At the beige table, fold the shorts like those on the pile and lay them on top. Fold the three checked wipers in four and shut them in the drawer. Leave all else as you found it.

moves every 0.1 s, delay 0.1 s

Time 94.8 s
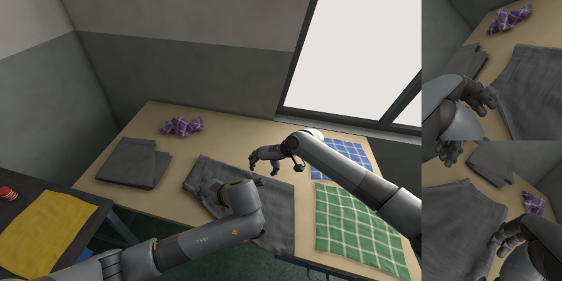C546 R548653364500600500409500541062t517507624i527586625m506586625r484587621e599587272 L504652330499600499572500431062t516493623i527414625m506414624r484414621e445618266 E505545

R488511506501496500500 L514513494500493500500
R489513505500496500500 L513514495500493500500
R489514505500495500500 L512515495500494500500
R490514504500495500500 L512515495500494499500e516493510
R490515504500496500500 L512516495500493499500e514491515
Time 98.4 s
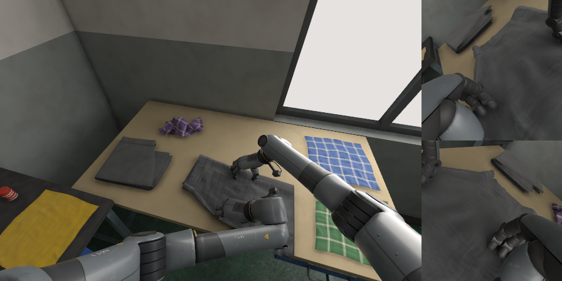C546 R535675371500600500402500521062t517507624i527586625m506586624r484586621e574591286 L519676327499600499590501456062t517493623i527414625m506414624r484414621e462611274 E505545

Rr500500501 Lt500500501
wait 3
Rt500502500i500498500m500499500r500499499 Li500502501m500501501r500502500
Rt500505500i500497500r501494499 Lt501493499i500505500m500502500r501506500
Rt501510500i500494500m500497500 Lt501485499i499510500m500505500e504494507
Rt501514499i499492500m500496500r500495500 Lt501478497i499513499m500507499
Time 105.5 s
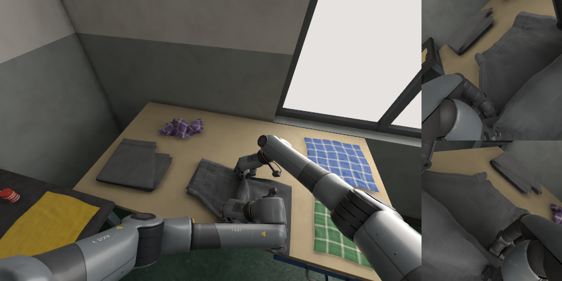C546 R535676370500600499402500521003t517540621i525560624m506560624r487557622e574592286 L519676326499600500590500456002t518458622i525440625m506441624r487445621e459608281 E505545

R500468494e489472508 L499473498t503478490i499518493m500508497e504474504
R501473495m500492497e484473510 L500477498e505474503
R500477496e481473511 L500480499e506475503
R500479495e479474511 L500482499r500501500e506476502
R500483495i499484494e474474513 L499486499e507476502
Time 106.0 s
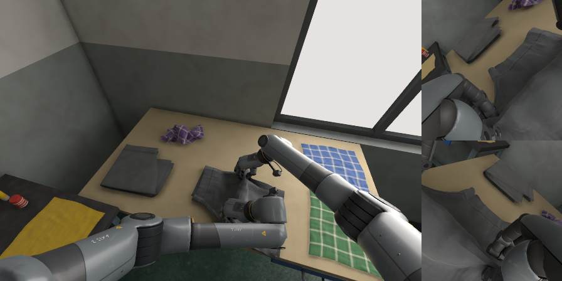C546 R535675370500600500402500521003t517540621i525560624m506560624r487556622e575592285 L519675326499600500590500456002t518458622i525440625m506441625r487446621e459608282 E505545

Re475483513
Rt503522490 L499499498
hold
R501496496
hold
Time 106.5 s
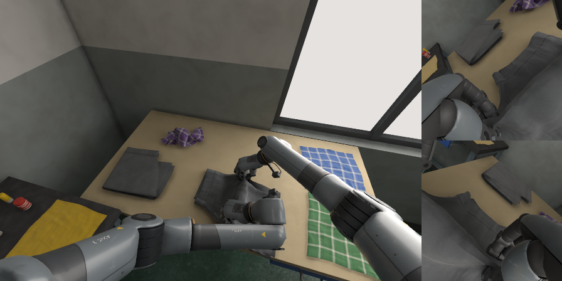C546 R535677370500600500402500521003t517540622i525559624m506560624r487556622e574591285 L519676326499600500590500456002t518458622i525440625m506441625r487446621e460607281 E505545

hold
hold
hold
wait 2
R500495494 L500499498
R500490494e482488511 L499494498e505491503
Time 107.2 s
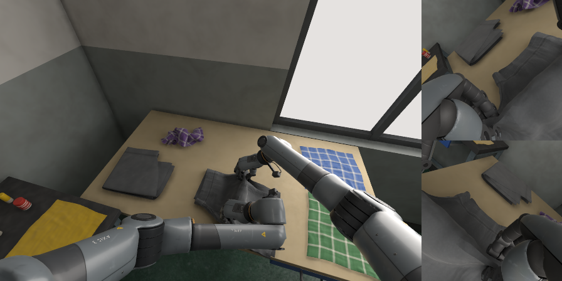C546 R535677370500600500402500521003t517540622i525559624m506560624r487556622e573591286 L519676326499600500590500456002t518458622i525440625m506441625r487446621e460606281 E505545

R501483494e481480511 L499487498e505483503
R501476495e481473511 L499480498e506476503
R500472494m500491496e485472510 L499475498e505474504
R500468494e488472509 L500472498e504474504
R501472494e485472510 L499475498e505474504
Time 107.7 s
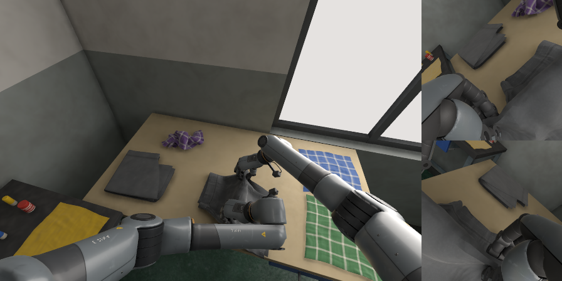C546 R535676370500600500402500520003t517540622i525559624m506560624r487556622e575591285 L519675326500600500590500456002t518458622i525440625m506441625r487446621e459607281 E505545

R500474495e482472511 L500478498e506474503
R500476495e480473512 L500479498e506474503
R500475495e481472512 L500478498e506474503
R500476495e481472512 L499478498e505474504
R501476495e480473512 L499479498e506475504
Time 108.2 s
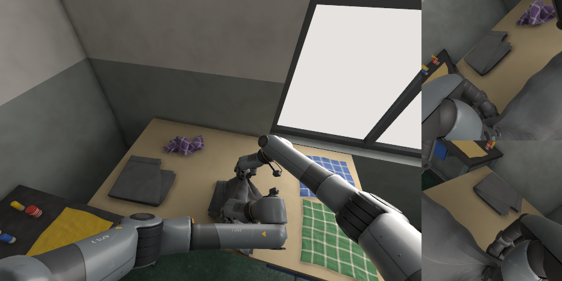C546 R535675370500600500402500521003t517540622i525559624m506560624r487556622e576591284 L519674326499600500590500456002t518458622i525440625m506441625r487446621e459607281 E505545

R501476495e480473512 L499479498e506475503
R500476495e480473512 L500480498e506475503
R500480495e476473513 L500484498e507475503
R501487494e473477514 L499490498e508479503
Re475485514 Le507488503
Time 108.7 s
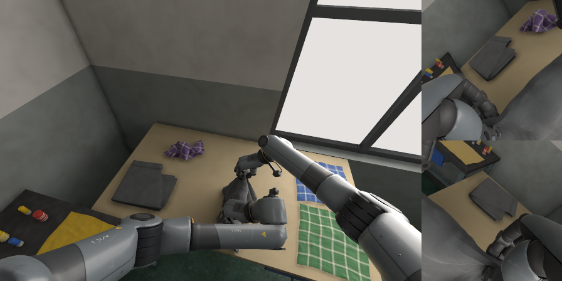C546 R535675370500600500402500521003t517540622i525559624m506560624r487556622e575591284 L519675326500600500590500456002t518458622i525440625m506441625r487446621e459607281 E505545

R500496495
R500496495
L500499499
hold
hold
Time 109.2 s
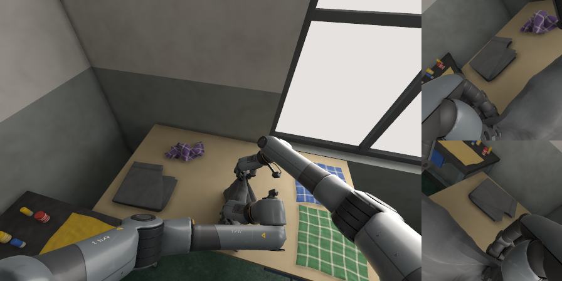C546 R535677370500600500402500521003t517540622i525559624m506560624r487556621e574592284 L519676326499600500590500456002t518458622i525440625m506441625r487446621e460607280 E505545

hold
hold
hold
hold
hold
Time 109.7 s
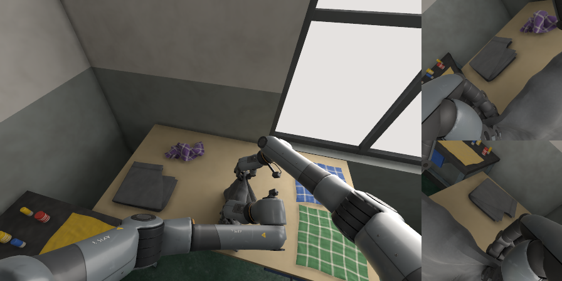C546 R535677370500600500402500521003t517540622i525559624m506560624r487556621e574591285 L519676326499600500590500456002t518458622i525440625m506441625r487446621e460607281 E505545

hold
hold
hold
R501490495501503499500 L496494499500502499500
R502484495501505499500 L493488500501505499500
R503482494501507499500 L490485500501506500500
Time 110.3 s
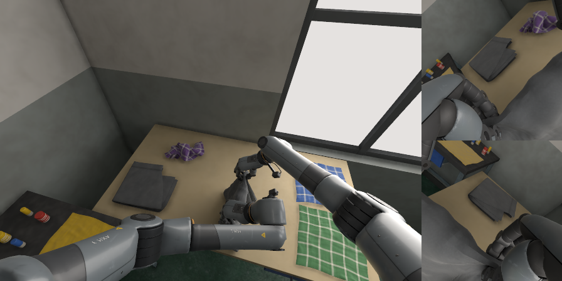C546 R535675370500600500403500523003t517540622i525559624m506560624r487556621e578592282 L518675326500600500589500454001t518458622i525440625m506441625r487446621e456607281 E505545

R502483494500507500500 L490485500500507500500
R502485494500508500500 L490486501500508500500
R502486495500508500500 L490487502500508500500
R502486495500509500500 L489487502500508501500
R502486495500509500500 L489487503500509501500
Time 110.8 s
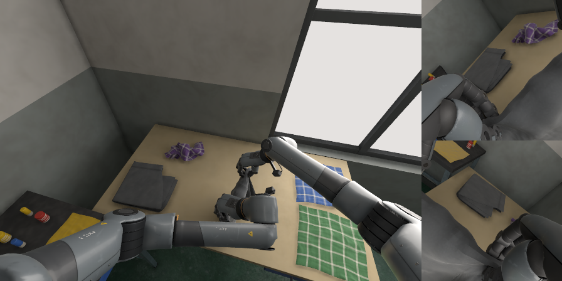C546 R536668369500600500406500535003t517540622i525559624m506560624r487556621e586592278 L514668327501600500583500444001t518458622i525440625m506441625r487446621e448606284 E505545

R502487494501509500500 L489488503500510500500
R502488493501510500500 L488488503500510500500
R502488493500511500500e503496502 L487488503500510500500
R501488492500511500500 L487489504500510500500e482487513
R501488492500511499500 L487489505500511500500
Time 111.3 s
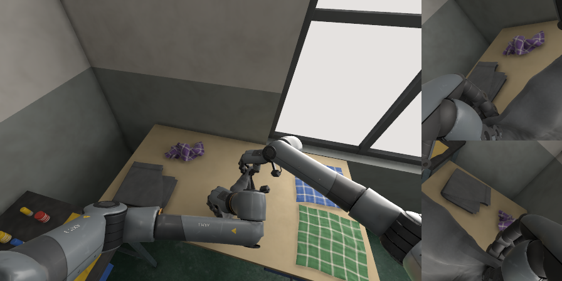C546 R537661367500600500414500551003t516540622i525559624m506560624r487556621e594591273 L507661330500600500571500430001t518458622i525440625m506441625r487446621e437604287 E505545

R501489492500511499500 L487489506500512501500
R501489492500512500500 L487490506500512500500
R501490491500513500500 L487490507500512500500
R501490490501513500500 L487490507500513500500
R500490490501513500500 L487490507500513500500
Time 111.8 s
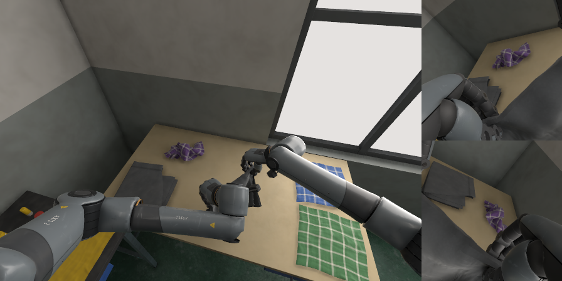C546 R538655364501600500427501569003t515540622i525559624m506560624r487556621e599591267 L501655334500600500554500416001t518458622i525440625m506441624r487446621e425597291 E505545

R499490490500513500500 L487491508500513500500
R499491489500513499500 L488491509500513500500
R499492489500514499500 L488492509500513500500
R498492489500514500500r500498499 L488492509500513500500e484481505
R497492488500513500500 L489492509500514500500e485480505
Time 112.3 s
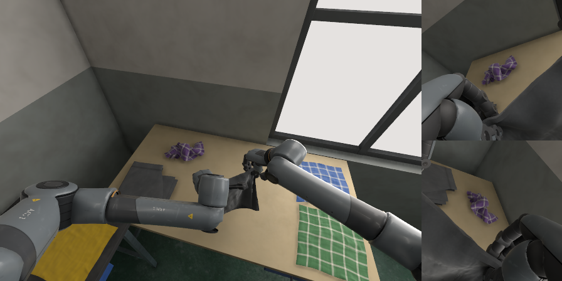C546 R537649359501600500449500586003t515540621i525559624m506560624r487556621e601595259 L494649340501600500530499405001t519458622i525440625m506441624r487446621e411588292 E505545

R497492487500513500500 L489492510500514501500
R496493488500514500500 L490493510500514500500
R495493488500514499500 L490493510500513500500
R495494488500514499500 L491493510500513500500
R495493488500513500500 L491494510500514500500
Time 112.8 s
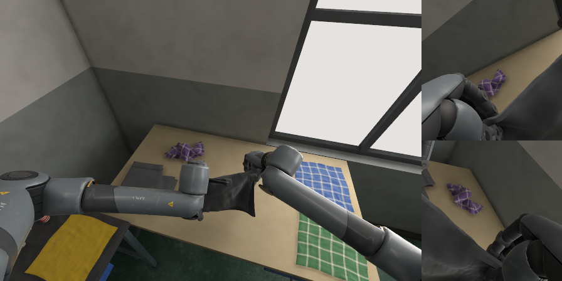C546 R535646354501600500470501595003t515540621i525559624m506560624r487556621e599599256 L489646346500600500507500400001t519458622i525440625m506441624r487446621e403581292 E505545

R494494487500513500500 L492494510500514500500
R494494487500513499500 L493494510500513500500
R493495488500513499500 L493495510500513500500
R493495489500513500500 L494496510500513500500e498486505
R493496489500513500500 L494496510500512500500e500487506
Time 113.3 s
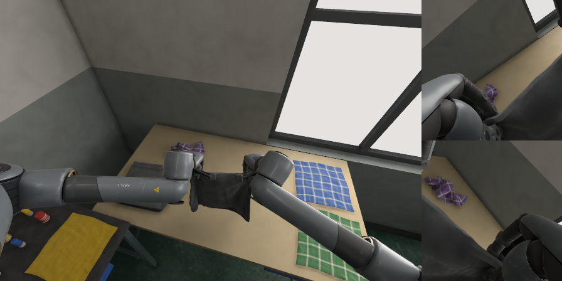C546 R532642348501600499494501600002t514540621i525558624m506560625r487556621e594605253 L485642352500600499481499402001t519458622i525440625m506441624r487446621e397574290 E505545

R492496489500512499500 L495495509500512500500e501488506
R492496489500512499500 L496496508500512500500e503490507
R492496489500512499500 L496496508500512500500e505491508
R492496489500511500500 L496497507500511500500e505491508
R492496490500511500500 L498497507500511500500
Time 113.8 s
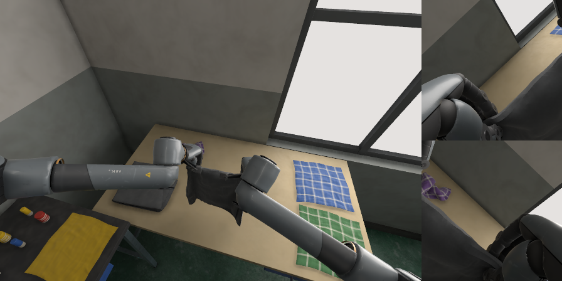C546 R528640343501600499518501598002t514540621i525558624m506560625r487556621e588609253 L483640358500600499459499409001t519458622i525440625m506441624r487446621e394567291 E505545

R492498491500510499500r500498500 L498498507500510500500
R492498492500510499500 L498497507500510500500
R492498492500510500500 L498499505500510500500
R492498492500509500500 L499498505500509500500r500501500
R493498492500508500500 L499499504500508500500
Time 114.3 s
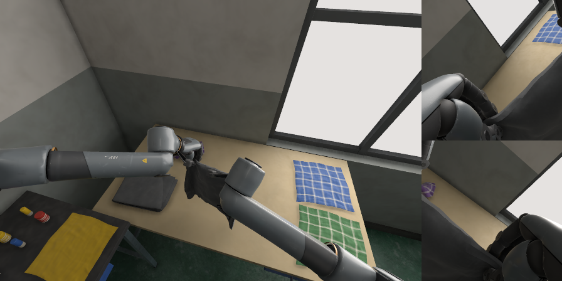C546 R523638340500600499536501593002t514540621i525558624m506560625r487555622e580612254 L482638363500600499442500418001t519458622i525440625m506441624r487446621e394561292 E505545

R493498492500508500500 L499499504500508500500
R493499493500508499500 L499500502500508501500
R493499494500507499500e488498512 L500499502500507500500
R494499494500506500500 L500500502500506500500
R495500495500506500500 L500500502500506500500
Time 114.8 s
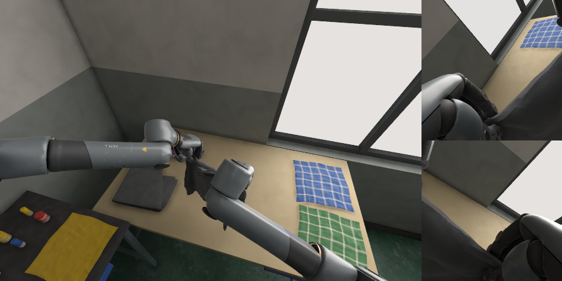C546 R519637337500600499550501587002t514540621i525558624m506560625r487555622e574614256 L482637366500600499431500428001t519458622i525440625m506442624r487447621e396558294 E505545

hold
R500500497
L500500497
hold
hold
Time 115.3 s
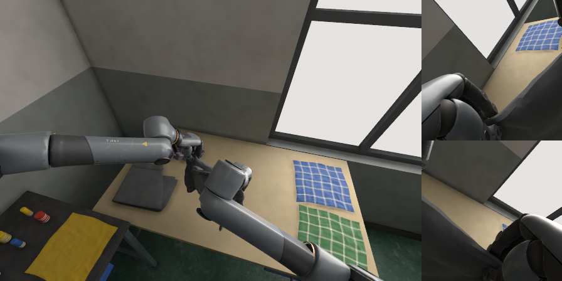C546 R517637336500600499554501584002t514540621i525558624m506560625r487555622e571615257 L482637367500600499427500432001t519458622i525440625m506442624r487447621e396556295 E505545

hold
hold
L500501497
hold
hold
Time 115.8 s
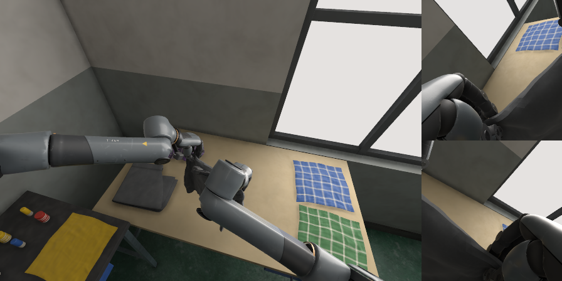C546 R517637336500600499554501584002t514540621i525558624m506560625r487555622e571615256 L482637367500600499427500432001t519458622i525440625m506442624r487447621e396556295 E505545

hold
hold
hold
hold
hold
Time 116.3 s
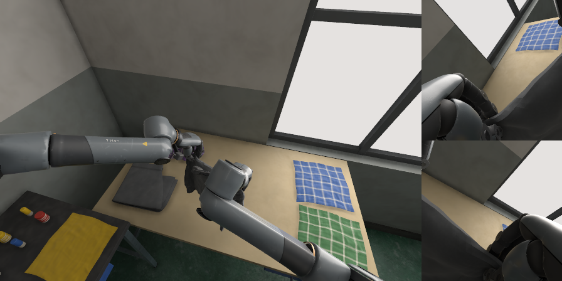C546 R517637336500600499554501584002t514540621i525558624m506560625r487555622e571615256 L482637367500600499427500432001t519458622i525440625m506442624r487447621e396556295 E505545

hold
hold
hold
hold
hold
hold
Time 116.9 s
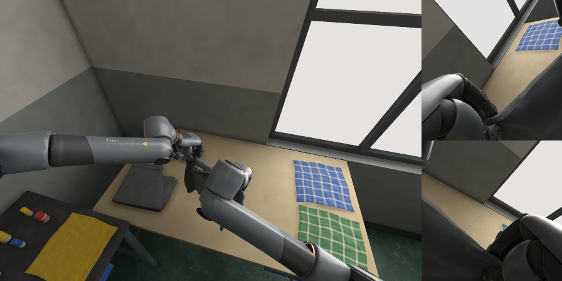C546 R517637336500600499554501584002t514540621i525558624m506560625r487555622e571615256 L482637367500600499427500432001t519458622i525440625m506442624r487447621e396556295 E505545

hold
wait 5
B500500502
B501500512
B502500527
R499500498 L498501497 B503500544
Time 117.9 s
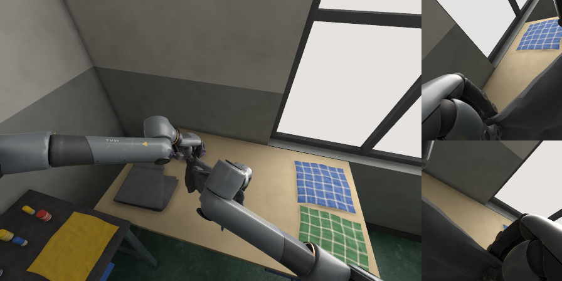C546 R517637336500600499554501584002t514540621i525558624m506560625r487555622e571615256 L481637367500600499427500432001t519458622i525440625m506442624r487447621e397556296 E505545

B504500556
R496500498 L495501497 B506500565
B506500571
B506501574
B506501572
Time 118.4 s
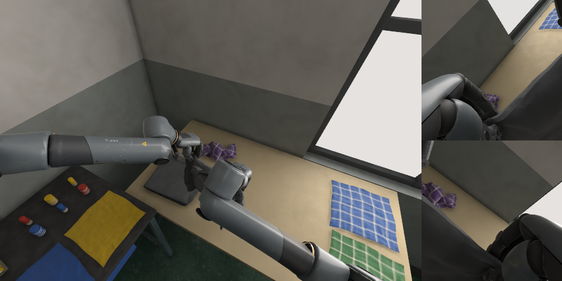C546 R517637336500600499554501584002t515540621i525558624m506560625r487555622e573615254 L481637367500600499427500432001t519458622i525440625m506442624r487447621e399556297 E505545

B505501566
B504501557
B504501546
L501500497 B503501532
R503500498 B501501516
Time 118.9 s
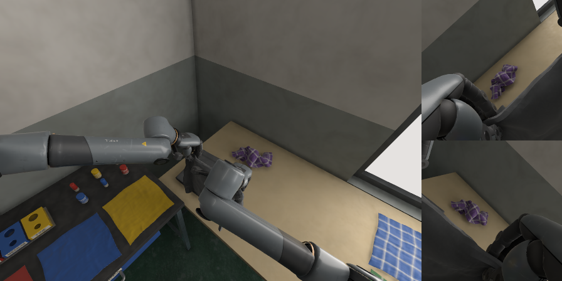C546 R517637336500600499554501584002t515540621i525558624m506560624r487555622e572615256 L481637367500600499427500432001t518458622i525440625m506441624r487447621e398556296 E505545

L504500497 B504501504
B513501499
B526501498
L499503502 B538500497
B547500497
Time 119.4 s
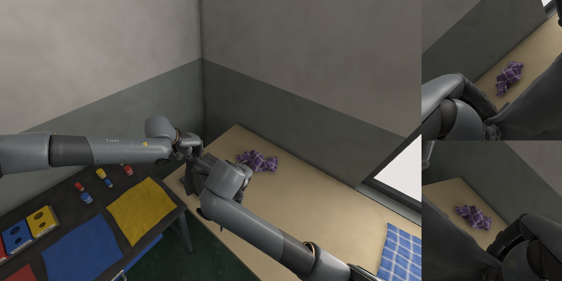C545 R517636337500600500554500584002t515540622i525558624m506560625r487555622e570615259 L481636369500600500427500431001t518458622i525440625m506441624r487447621e396556297 E505545

B552500498
B554500499
L502505510 B553500498
B547500498
L500496495501500500500 B538500498
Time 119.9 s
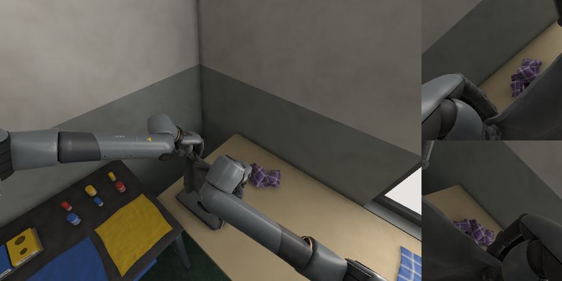C545 R518638341500600498554501584002t515540622i525558624m506560624r487555622e570614259 L482638372500600498427499431001t518458622i525440625m506441624r487447621e399556298 E505545

B526500499
B512500499
hold
hold
hold
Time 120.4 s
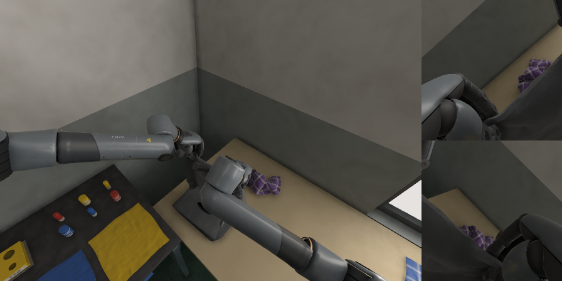C545 R518637341500600499554501584002t515540622i525558624m506560624r487555622e571614264 L482637372500600499427500432001t518458622i525440625m506441624r487447621e399557303 E505545

L500501503
hold
hold
hold
hold
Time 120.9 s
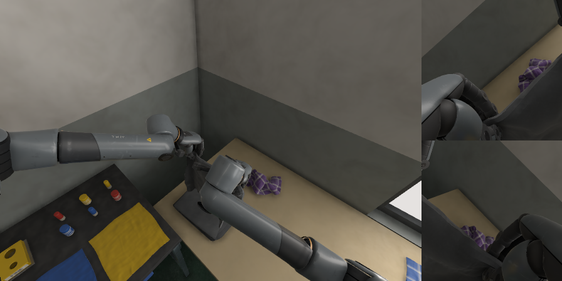C545 R518638341500600499554501584002t515540622i525558624m506560624r487555622e571614263 L482638372500600499427500431001t518458622i525440625m506441624r487447621e400557302 E505545

hold
hold
hold
hold
hold
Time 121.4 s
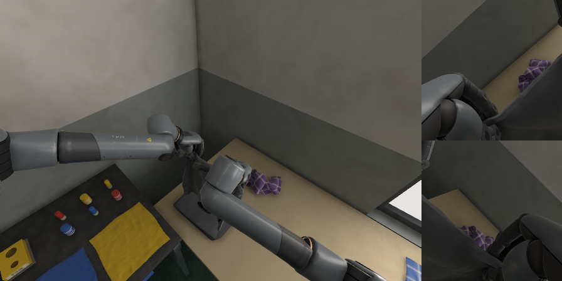C545 R518637341500600499554501584002t515540622i525558624m506560625r487555622e571614264 L482637373500600500427500431001t518458622i525440625m506441624r487447621e399557303 E505545

hold
hold
hold
hold
hold
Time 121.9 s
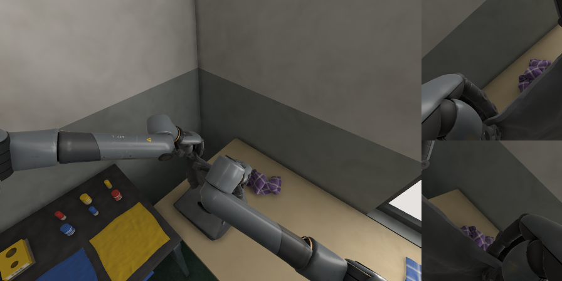C545 R518637341500600499554501584002t515540622i525558624m506560624r487555622e571614265 L482637373500600500427500431001t518458622i525440625m506441624r487447621e399557303 E505545

L500500500
hold
hold
hold
hold
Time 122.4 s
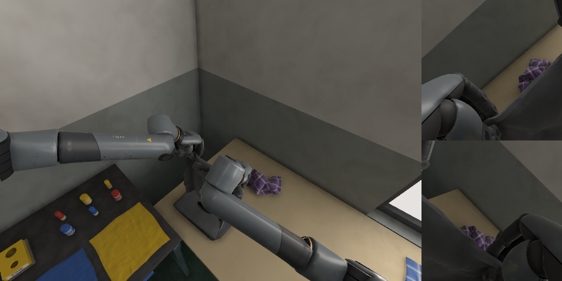C545 R518637341500600499554501584002t515540622i525558624m506560624r487555622e571614264 L482637373500600500427500431001t518458622i525440625m506441624r487447621e399557303 E505545

hold
hold
hold
hold
hold
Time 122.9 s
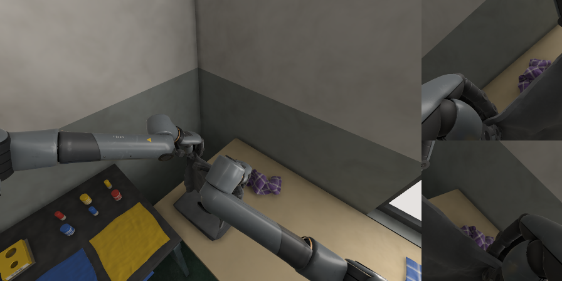C545 R518637341500600499554501584002t515540622i525558624m506560625r487555622e571614264 L482637373500600499427500431001t518458622i525440625m506441624r487447621e400557303 E505545

hold
hold
hold
hold
hold
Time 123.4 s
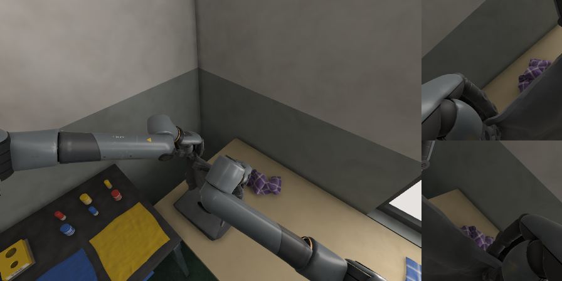C545 R518637341500600499554501584002t515540622i525558624m506560624r487555622e571614264 L482637373500600500427500431001t518458622i525440625m506441624r487447621e399557303 E505545

hold
hold
hold
hold
hold
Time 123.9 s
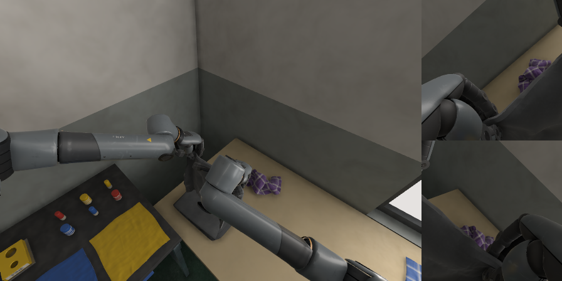C545 R518637341500600499554501584002t515540622i525558624m506560625r487555622e571614264 L482637373500600500427500431001t518458622i525440625m506441624r487447621e399557303 E505545

hold
hold
hold
hold
hold
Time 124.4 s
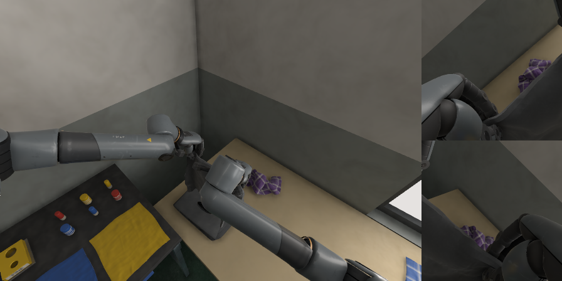C545 R518637341500600499554501584002t515540622i525558624m506560625r487555622e571614264 L482637373500600500427500431001t518458622i525440625m506441624r487447621e399557303 E505545

hold
hold
hold
hold
hold
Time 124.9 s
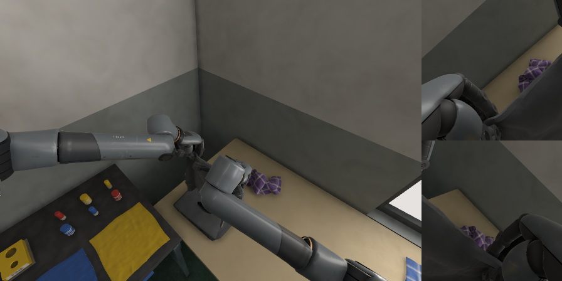C545 R518637341500600499554501584002t515540622i525558624m506560624r487555622e571614264 L482637373500600500427500431001t518458622i525440625m506441624r487447621e399557303 E505545

hold
hold
hold
hold
hold
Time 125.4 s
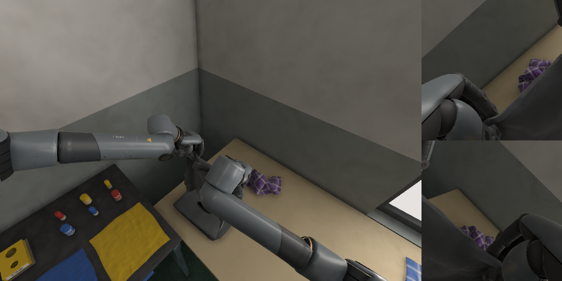C545 R518637341500600499554501584002t515540622i525558624m506560625r487555622e571614264 L482637373500600500427500431001t518458622i525440625m506441624r487447621e399557303 E505545

hold
hold
hold
hold
R500500500 L500500500
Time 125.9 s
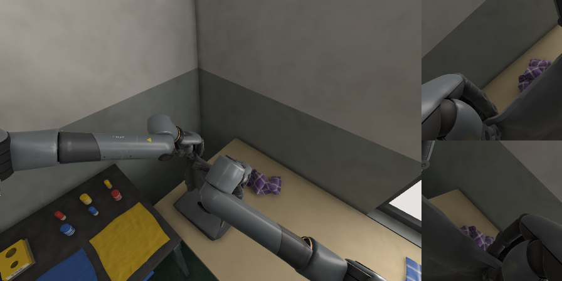C545 R518637341500600499554501584002t515540622i525558624m506560624r487555622e571614264 L482637373500600500427500431001t518458622i525440625m506441624r487447621e399557303 E505545

R500505500e500505500 L500505500e500505500
R500512499e500513500 L500512500e500513500
R500520499e500520499 L500520499e500520500
R500525500e500522499 L500525500e500523500
R500526500e500522499 L499526500e500524500
